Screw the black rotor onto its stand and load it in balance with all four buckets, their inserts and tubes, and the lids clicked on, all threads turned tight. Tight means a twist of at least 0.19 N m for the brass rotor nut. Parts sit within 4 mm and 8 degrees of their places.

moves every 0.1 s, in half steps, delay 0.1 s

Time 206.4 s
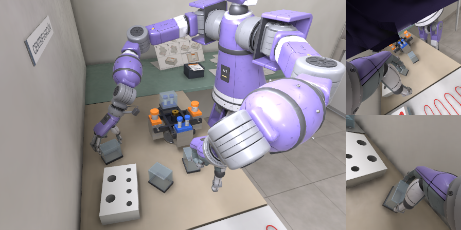C534 R436646412500600501420500439069t515502625i524586626m506585626r490540566e463564495 L520599337500600500523500403060t515491624i524416625m506416626r490460566e577550359

R502496500i500496500m500501500
R505482503500496500500t500509500i500498500m500496499r500500499e494482507
R513464507498488500500t501521500i499494500m500490499r500500497e490468520
R531438517498474498500t502530498i499490499m500486497e483450543
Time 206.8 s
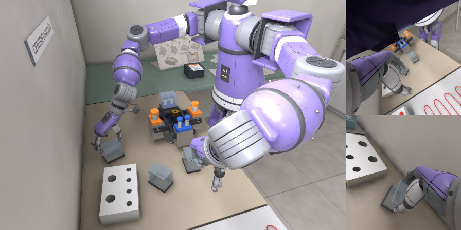C534 R437642413500600500423500436067t515503625i524585626m506585625r490540565e461560497 L520599337500600500523500403060t515491624i524416625m506416626r490460566e577550359

R549418529498460498500t501526499i499488499r500500497e481438563
R564406536499448496500t501526498i499486499m500485497r500500497e484428574
R569402539499442494500e493426572
R573398540501440494500r500500497e500424567
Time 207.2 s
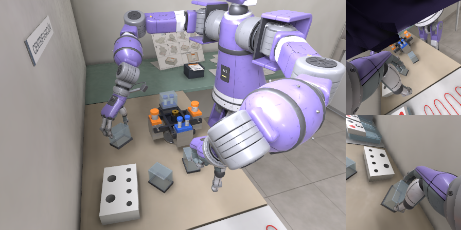C534 R449624420502600499449501414066t515504625i524584626m507584625r490540561e458546511 L520599337500600500523500403060t515491624i524416625m506416626r490460566e577550359

R573400540501440494500t501527498i499487499m499486498r500500497
R574408538502438492500
R576414538502436492500r500501497
R579430541503436495500
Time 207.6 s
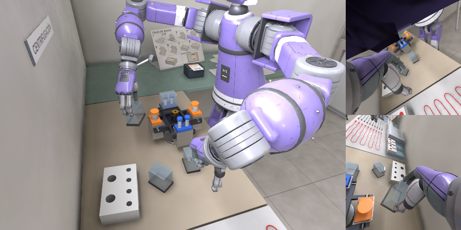C534 R464605428506600502490502401066t515503625i524584626m506584625r490541558e460535523 L520599337500600500523500403060t515491624i524416625m506416626r490460566e577550359

R579450541503434495500
R566478534503446495500r500501499
R550496525503458495500
R526508514503476496500
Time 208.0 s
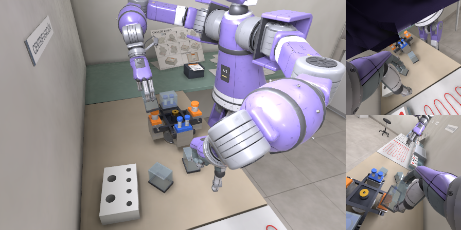C534 R478598436506600506529504404066t515503625i524584626m506584625r490542556e460537528 L520599337500600500523500403060t515491624i524416625m506416626r490460566e577550359

R509512504
R502508500
hold
hold
